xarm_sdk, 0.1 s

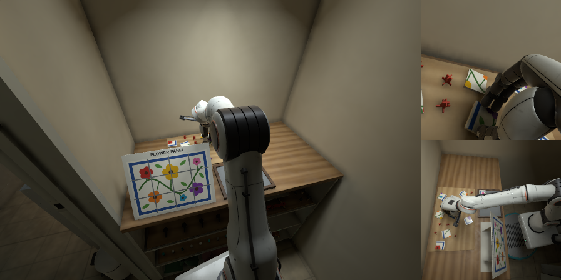R 735 -157 922, 0 0 -100, 79 -61 0, 32, tips 20 39 177, 34 90 178, 9 95 178, -14 60 80, -31 59 73. Base. Camera 22 122 1517, 72 -30 -62, -39 -92 0
arm.set_servo_cartesian([734.6, -156.5, 921.6, 179.8, -0.2, 52.5])
arm.set_gripper_position(202)
arm.move_thumb(19.7, 38.8, 176.6)
arm.move_index(33.6, 90.2, 177.9)
arm.move_middle(9.1, 94.8, 178.4)
arm.move_ring(-14.2, 59.5, 80.1)
arm.move_little(-31.0, 59.1, 72.8)
base.move(0.0, 0.0, 0.0)

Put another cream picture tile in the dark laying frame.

arm.set_servo_cartesian([712.1, -168.7, 938.2, 179.9, -0.2, 40.3])
arm.set_gripper_position(110)
arm.move_thumb(21.7, 49.1, 174.3)
arm.move_index(32.9, 85.5, 176.6)
arm.move_middle(8.8, 89.6, 176.5)
arm.move_ring(-14.7, 60.5, 79.9)
arm.move_little(-30.7, 59.3, 72.4)
